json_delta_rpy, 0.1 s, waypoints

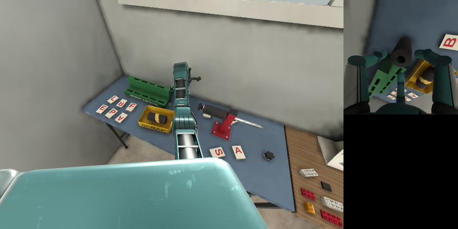R 137 654 140, -4 15 -99, -50 -86 -11, 71, tips 0 -44 152, 38 22 152, -38 22 152. Base. Head 86 52. Camera 35 75 653, 4 61 -79, 100 -7 0

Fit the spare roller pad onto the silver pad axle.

{"arm": {"position": {"x": -0.4, "y": 0.8, "z": -31.3}, "rotation": {"roll": 0.0, "pitch": 0.1, "yaw": 0.8}, "grip": 0.44, "thumb": {"thumb_x": 0.0, "thumb_y": 1.1, "thumb_z": 0.5}, "index": {"index_x": -0.6, "index_y": -0.4, "index_z": 0.4}, "middle": {"middle_x": 1.2, "middle_y": -0.4, "middle_z": -0.1}}, "base": {"forward": 0.1, "left": 0.0, "turn_left": 0.0}, "head": {"pan": -0.8, "tilt": 0.0}}
